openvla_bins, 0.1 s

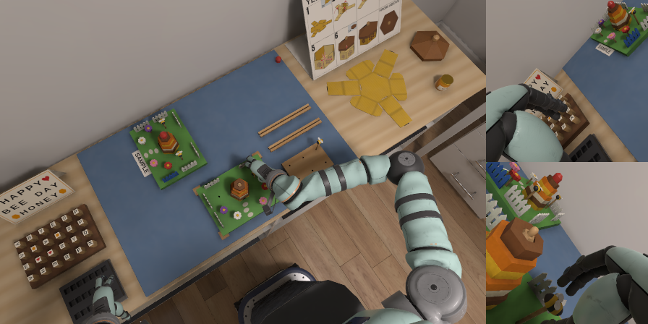R 39 29 1059, -10 8 99, -65 -76 -1, 38, tips 12 14 104, 20 64 105, 5 65 105. L -292 317 787, 0 32 95, 53 80 -28, 81, tips 13 10 103, 18 -89 104, 3 -89 105. Base. Camera 1098, 0 -32 -95

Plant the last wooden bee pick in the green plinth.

128 128 128 128 128 128 120 128 128 128 128 128 128 128 128 128 128 128 128 128 128 128 255 128 128 128 128 128 128 128 128 128 128 128 128
